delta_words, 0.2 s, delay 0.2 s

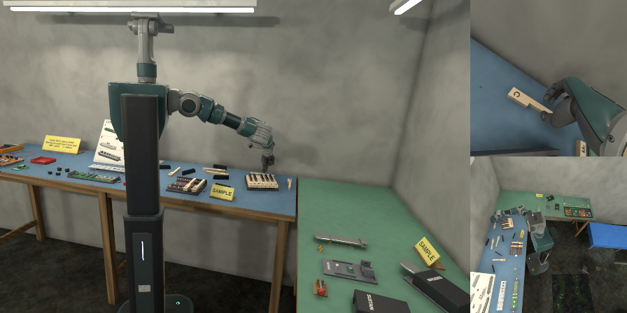R 213 545 1606, 0 100 1, 25 -1 97, 21, tips 15 29 124, 23 65 125, 6 65 125, -10 40 66, -22 39 60. Base. Camera 590, 1 28 96, 100 -5 0

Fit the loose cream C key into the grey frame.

R right 1 down 6 tipnear 1 open 1t500500500i500500500m500500500r500500500l500500500 B500500500
